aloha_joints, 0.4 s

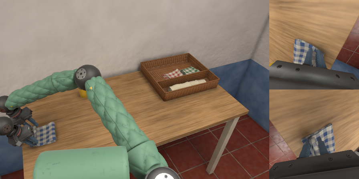R joints 109 -2 -127 72 -64 89 72, 826 100 37, -13 -44 -89, -15 -88 45, 26. L joints 89 51 -95 115 98 -60 56, 703 117 36, 3 -45 -89, 9 89 -45, 14. Torso joints 537. Base. Camera -188 37 1019, 67 -40 -63, -48 -87 4
[1.555, 0.892, -1.664, 2.012, 1.707, -1.047, 0.976, 0.12, 1.897, -0.039, -2.211, 1.257, -1.111, 1.559, 1.260, 0.24, 0.537, 0.000, 0.000, 0.000]

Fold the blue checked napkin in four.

[1.554, 0.909, -1.658, 2.010, 1.717, -1.055, 0.955, 0.28, 1.891, -0.056, -2.205, 1.231, -1.106, 1.570, 1.255, 0.28, 0.537, 0.000, 0.000, 0.000]
